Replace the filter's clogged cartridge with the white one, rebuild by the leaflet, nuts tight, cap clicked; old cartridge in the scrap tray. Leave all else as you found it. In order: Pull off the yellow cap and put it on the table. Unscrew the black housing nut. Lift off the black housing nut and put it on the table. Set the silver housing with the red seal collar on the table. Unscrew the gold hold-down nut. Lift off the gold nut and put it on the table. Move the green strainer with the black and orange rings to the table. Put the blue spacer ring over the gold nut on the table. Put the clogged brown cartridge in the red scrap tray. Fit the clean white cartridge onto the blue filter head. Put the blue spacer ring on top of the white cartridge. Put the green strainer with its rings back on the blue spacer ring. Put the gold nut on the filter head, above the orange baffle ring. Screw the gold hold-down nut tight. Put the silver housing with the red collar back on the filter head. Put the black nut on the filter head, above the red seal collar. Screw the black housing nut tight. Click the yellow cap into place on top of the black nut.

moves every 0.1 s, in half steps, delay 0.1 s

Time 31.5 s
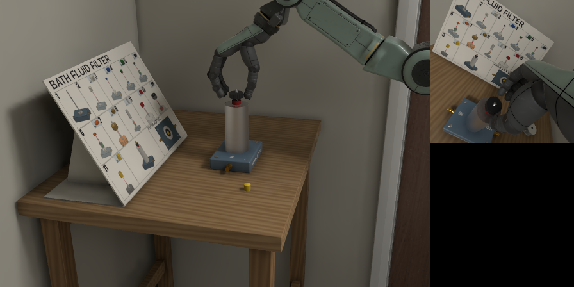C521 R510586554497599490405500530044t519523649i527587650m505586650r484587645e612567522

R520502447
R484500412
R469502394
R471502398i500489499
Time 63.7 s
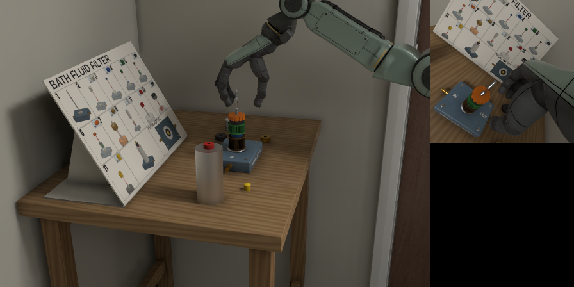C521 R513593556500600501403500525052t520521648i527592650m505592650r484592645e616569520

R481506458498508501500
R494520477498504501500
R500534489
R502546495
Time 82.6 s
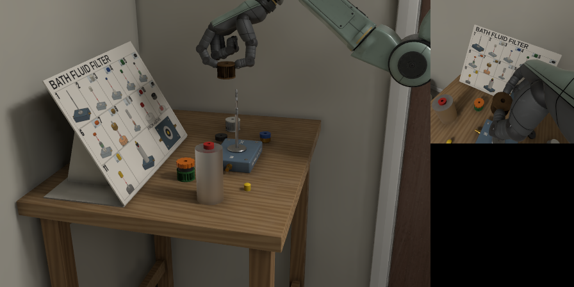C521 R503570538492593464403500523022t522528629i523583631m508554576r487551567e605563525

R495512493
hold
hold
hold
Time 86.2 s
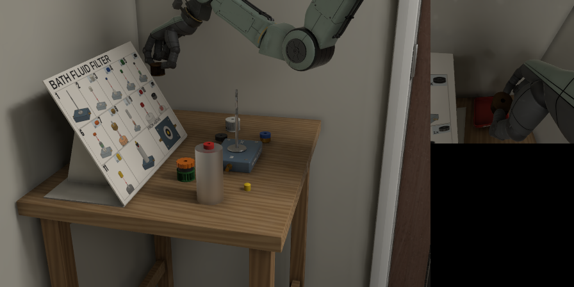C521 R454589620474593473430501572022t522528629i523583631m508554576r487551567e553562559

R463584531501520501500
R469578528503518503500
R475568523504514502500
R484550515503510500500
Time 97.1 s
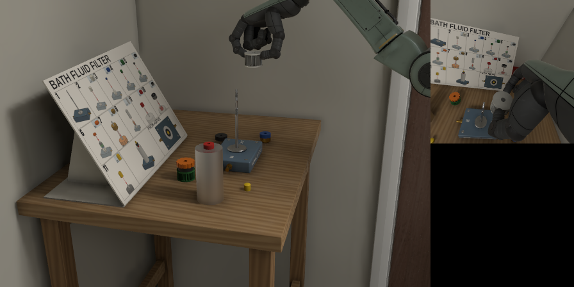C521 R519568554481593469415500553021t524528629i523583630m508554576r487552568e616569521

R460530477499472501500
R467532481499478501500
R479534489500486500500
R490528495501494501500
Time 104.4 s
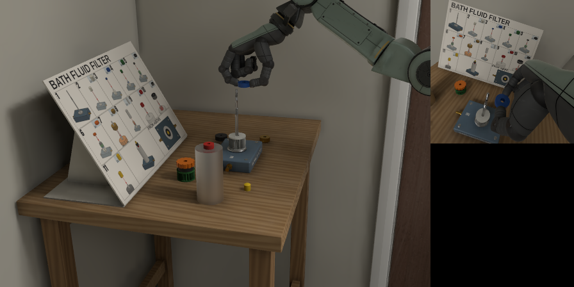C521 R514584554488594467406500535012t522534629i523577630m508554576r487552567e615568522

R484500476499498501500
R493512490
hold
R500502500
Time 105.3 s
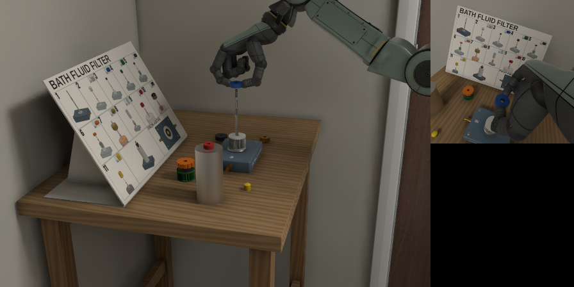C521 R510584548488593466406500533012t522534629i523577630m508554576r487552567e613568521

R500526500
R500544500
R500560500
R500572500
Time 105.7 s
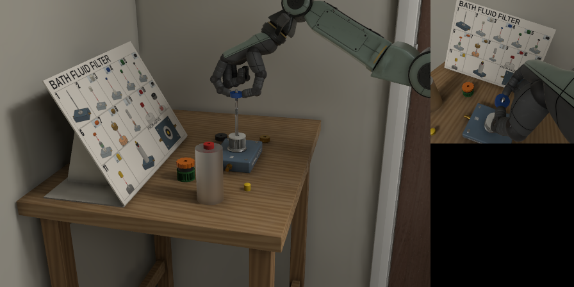C521 R510592548488593466406500533012t522534629i523577630m508554576r487552567e615568520

R500576500
R500576500
R501568499t501506498i501493498
R500548500t500502499i500498499
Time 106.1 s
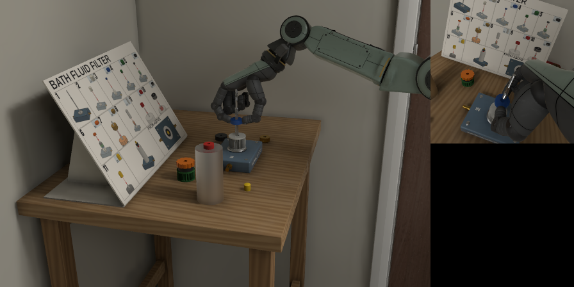C521 R510608548489593466406500533012t522534629i523577630m508554576r487552567e618570518

R500528500t500499500i500500499
R501512501i500500499
R500506500t500499500i500500499
R500502500t500499500i500501500
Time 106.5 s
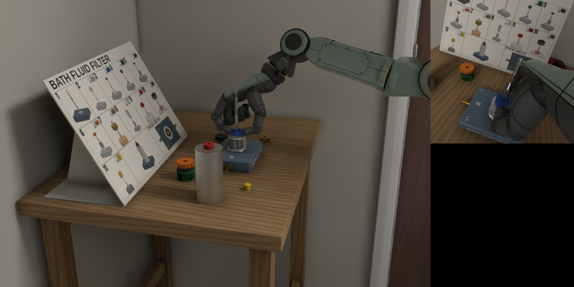C521 R510614549488593466406500533014t523533629i523578630m508554576r487552567e620570517

Rt500496500i500503500
Rt499492501i499507500m500499504r500498503
Rt499491502i499507500m500498508r500497507
Rt499492500m500498509r500497508
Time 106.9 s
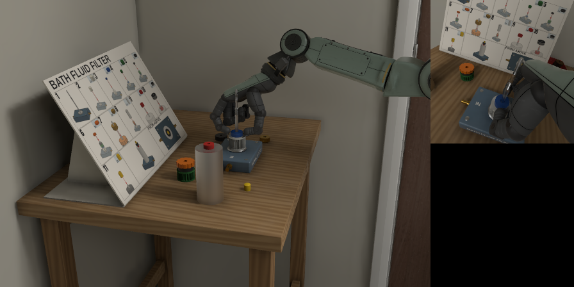C521 R510614549488593466406500533022t523528629i523584630m508554578r487551569e620570517

R501492499t499495500i500501500m500500507r500499507
R500470500t500502499m500500505r500500505
R500446500r500500503
R500426500t501504500m500500502
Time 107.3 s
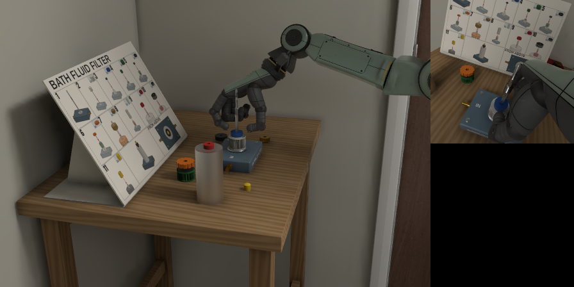C521 R510609548488593467406500533026t522524629i522586630m508552588r487549578e620570517

R500414500r500500501
R499408501t500501500m500500501
R499416501
R500432500
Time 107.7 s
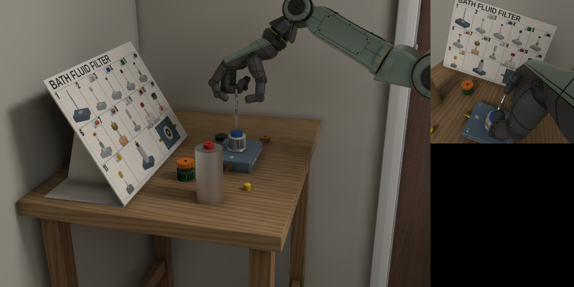C521 R510590549487594467406499534024t522527629i522586630m508552589r487549579e617569519

R496454496501500499500
R488472489503500497500
R477494480506498497500
R465516470510498496500
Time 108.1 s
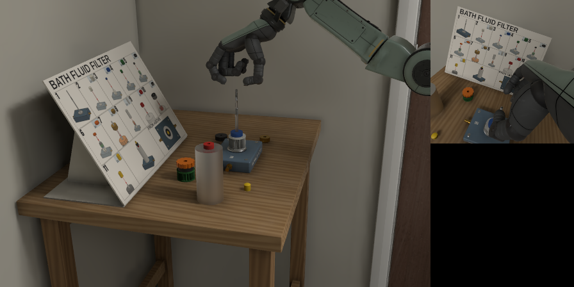C521 R508582547489594469406500534024t522527629i522586630m508552589r487549579e612567521

R455538462514500495500
R453558459516500494500
R458572462514500495500
R466578471511500498500
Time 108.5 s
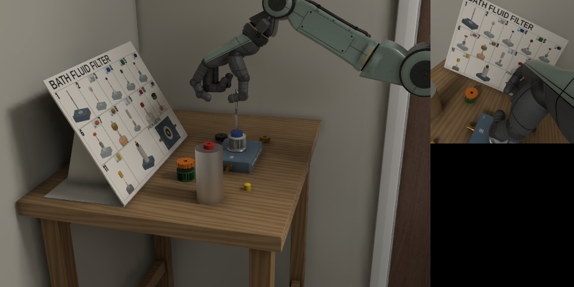C521 R499592539493597478406501533024t522527629i522586630m508552589r487549580e608566517

R478574482
R492562491504500502500
R497542497
R500518500
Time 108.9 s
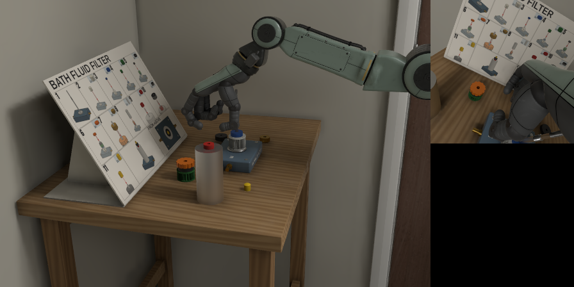C521 R495607536495598483405500532024t522527629i522586630m508552589r487549580e608567513

hold
hold
Rt500499501i500501502m500500501
Rt501494510i499509512m499501514r500498506
Rt501480519i501524519m498511537r499501529
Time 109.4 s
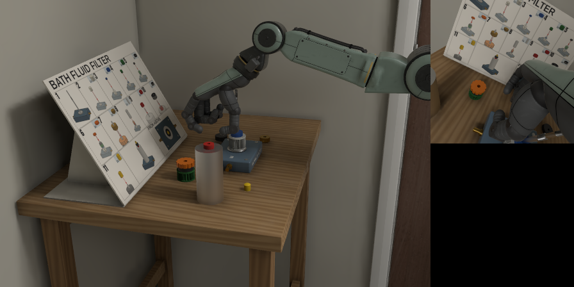C521 R495608536494598483405500533024t522526629i522587631m508552590r487549580e609567513

Rt501468517i503530515m497545554r497533559
Rt500470508i505522506m498569542r497566557
Rt497483500i504510500m499559519r499565532
R500500500t496492499i503506499m500528502r500540505
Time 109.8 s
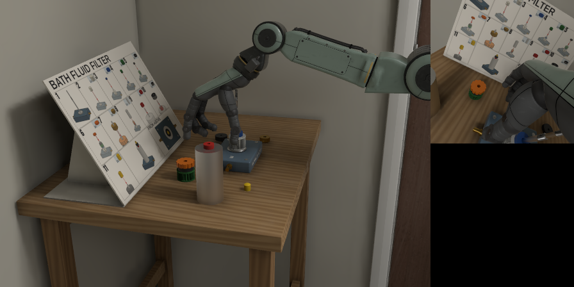C521 R495608536494598483405500533093t523495649i525619650m505595648r484579641e609567513

Rt497497499m500509499r500520498
Rr500511498
hold
hold
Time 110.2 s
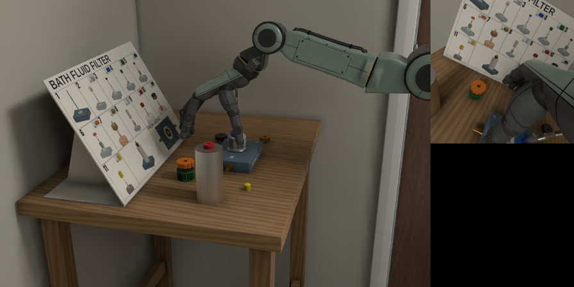C521 R495608536494598483405500533115t520487647i528625649m505625649r484624646e609567513

R497494497t500508501i500497501m500496500r500497500
R495490494501502499500t500511501i500494501m500492500r500493500
R489490491504500499500t500512501i500491501m500490501r500490500
R484492485506500497500t500511500i500490500m500489501r500489500
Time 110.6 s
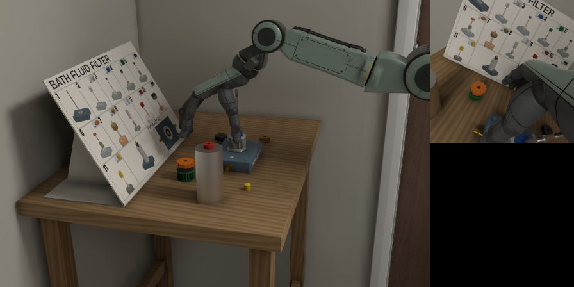C521 R494607535494598484406500533108t520495649i528622650m505621649r484622645e608567513

R477496478507500496500t500511500i500490499m500489500r500489500
R472500474509500498500t500511500i500490500m500489500r500490500
R466504471510500496500t500511500i500491500m500490500r500490500
R465508470510500496500t500511500i500490500m500490500r500490500
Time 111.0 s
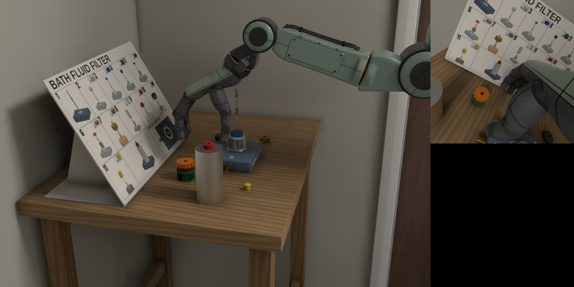C521 R490606531496599489406500533080t520508649i527608650m505607650r484608645e604565511

R468512470511500498500t500508500i500490500m500489500r500489500
R470514473511500498500t500502500i500490500m500495500r500495500
R477514478509500498500t500501500i500495500m500495500r500495500
R482516483t500499500i500499500m500499500
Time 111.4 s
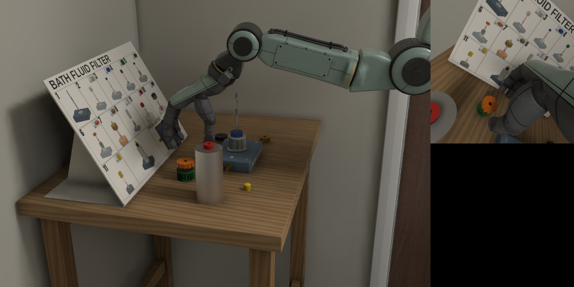C521 R482609525499600497406500533057t520519649i527595650m505594650r484596645e597562508

R489516491503500500500t500506499i500498499m500497499
R496514496t500501500i500499500m500499500
Rt500503500i500497500m500498500
Rt500499500i500500501m500501500
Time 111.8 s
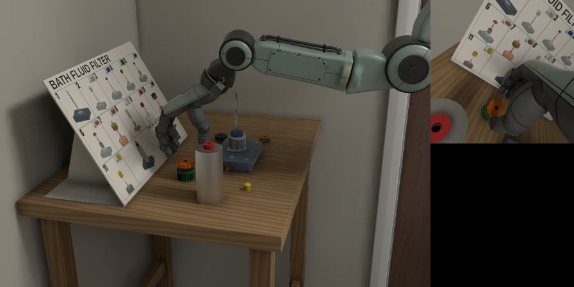C521 R480612523500600500406500533051t520522648i527592650m505592650r484593645e595561507

R500500500m500501500
Ri500501500m500501500
R500502500
R500514503
R501528507
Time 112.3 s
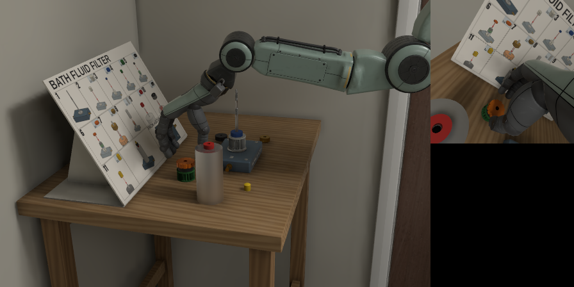C521 R479613523500600500406500533052t520521648i527592650m505592650r484593645e595561507

R501540504
R501548501
R500538500
R500522500t500502500i500498500m500498500r500499500
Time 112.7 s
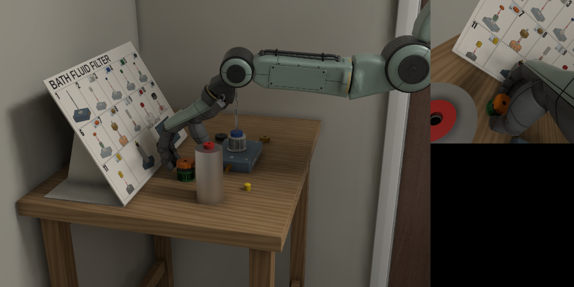C521 R480622523500600500406500533052t520521648i527592650m505592650r484593645e595561507

R500508500t500505500i500494500m500495500r500495500
R500504500t500508500i500491500m500492500r500492500
R500502500t500510500i500490500m500490500r500490500
R500502500t500509500i500494500m500495500r500495500
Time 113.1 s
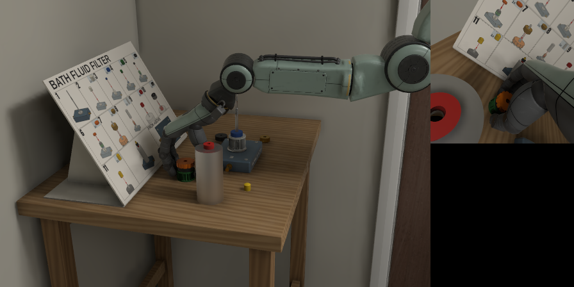C521 R480624523500600500406500533040t520527649i527585650m505586650r484587645e595561507

Rt500497500i500499500m500495500r500495500
Rt500502499i500496499m500499499r500494500
Rt501510498i500492498m500497499
Rt501517497i500490498
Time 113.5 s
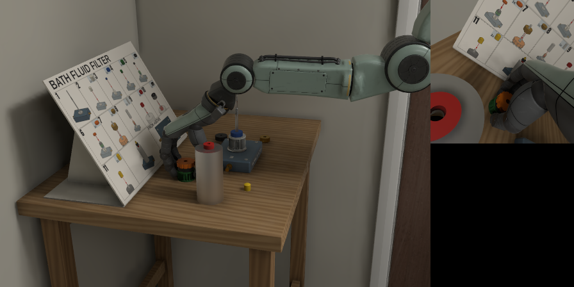C521 R480624523500600500406500533036t520527649i528582650m505582650r484579645e595561507

R500498500m500497499
R500482500t501517497i499489498m501495499r500498500
R501460501t502516496i499488497
R508436506t502517496i499487497
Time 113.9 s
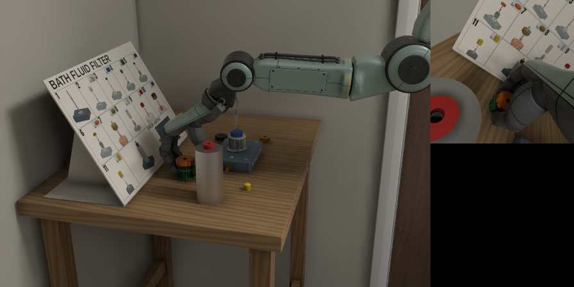C521 R480622523500600500406500533033t519529649i528582651m505582650r484576645e595561507

R516418512t502518495m500494498
R523408520t502518496
R533406527
R541410533
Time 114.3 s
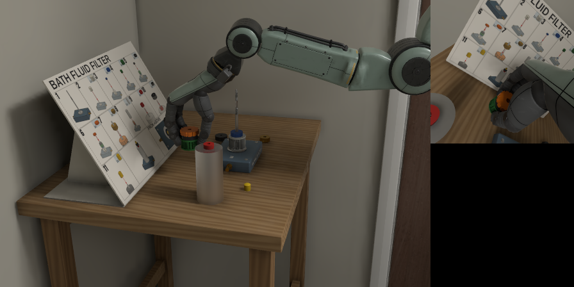C521 R484603527499600500406499533033t519530649i528582651m505582650r484575645e597562508

R547416538
R551422542
R557428546
R561434550
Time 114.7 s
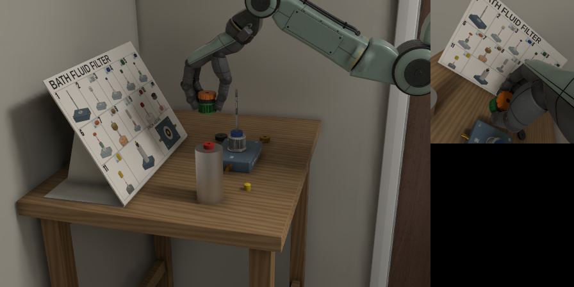C521 R495585535499600500406499533033t519530649i528582651m505582650r484575645e601564511

R562444552
R556462544
R543482536
R527500524
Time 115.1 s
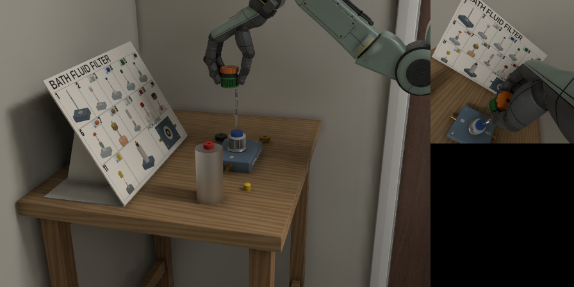C521 R507575545499600500406499533033t519530649i528582651m505582650r484575645e605565515

R514514512
hold
hold
R501500501
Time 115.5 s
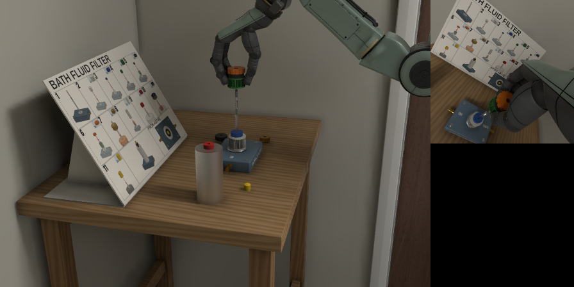C521 R510576548500600500406500533033t519530649i528582651m505582650r484575645e607566516

R501500501
hold
R500500500
R500506497t503518495
R500522497
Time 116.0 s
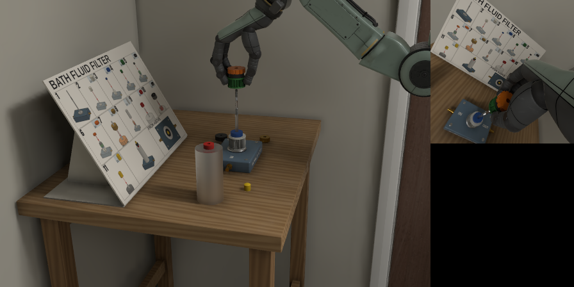C521 R510577548500600500406500533033t519530649i528582651m505582650r484575645e607566516

R500534500
R500542500
R500546500
R500554500
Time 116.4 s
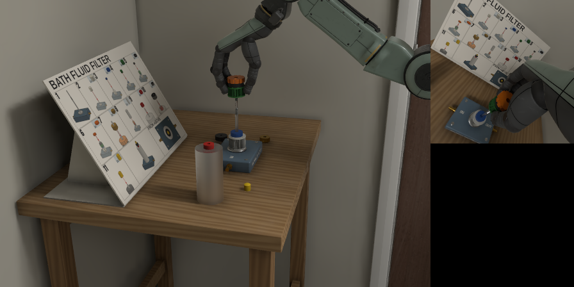C521 R510584548500600500406500533033t520530648i528582651m505581650r484575645e610568515

R500564500
R501570499
R501566499t502513498i499490498m500496499
R503548500t501504499i500497499m500499499
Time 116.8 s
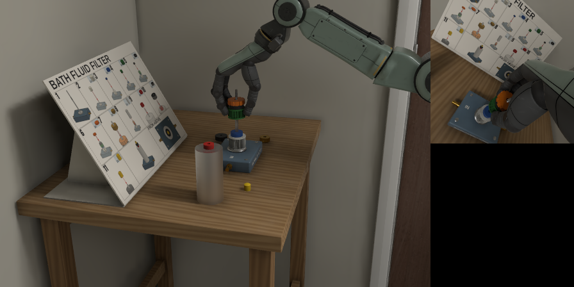C521 R510597548500600500406500533033t520530648i528582651m505581650r484575645e615570513

R500528500t500499500i500501500m500501500
R500514500r500501500
Ri500501500m500501500r500502500
Rt500499500i500501500m500501500r500502500
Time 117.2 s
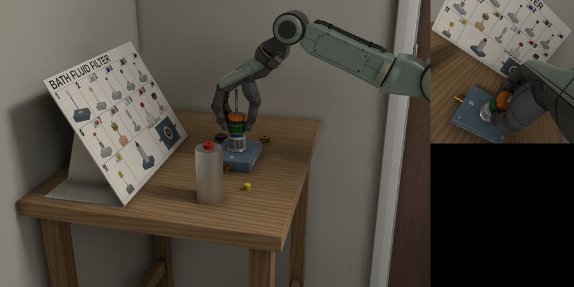C521 R510605548500600500406500533036t520528649i528584651m505583650r484575645e617570512

Rt500497500i500503500m500503500r500504500
Rt500493500i500508499m500507500r500509500
Rt500492500i500508499m500508500r500514500
Rt500496500r500512500
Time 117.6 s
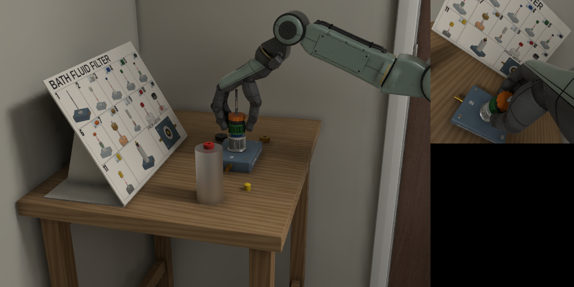C521 R510605548500600500406500533043t520524649i528588651m505586650r484581645e618571512

Ri499501500
R500486500m501501500
R500464500
R500446500
